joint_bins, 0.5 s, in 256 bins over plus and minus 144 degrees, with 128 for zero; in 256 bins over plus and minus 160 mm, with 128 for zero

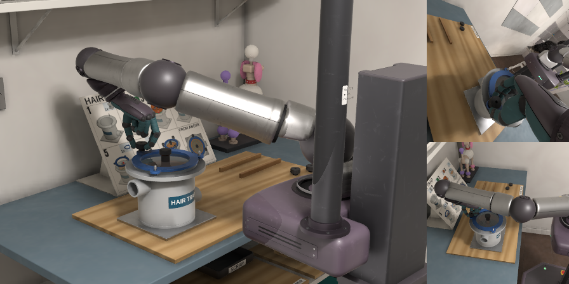R joints -43 72 -74 53 37 112 127, 578 97 198, 0 0 -100, -76 -65 0, 21, tips 16 28 124, 24 65 126, 6 64 125, -10 43 56, -22 42 50. Torso joints 729. Base. Camera -712 1014 685, 71 -64 -29, -67 -74 0

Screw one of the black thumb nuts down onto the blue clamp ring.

123 127 127 134 123 119 115 66 126 115 131 129 138 131 128 135 130 128 128 128 128 128 128 128 128 128 128
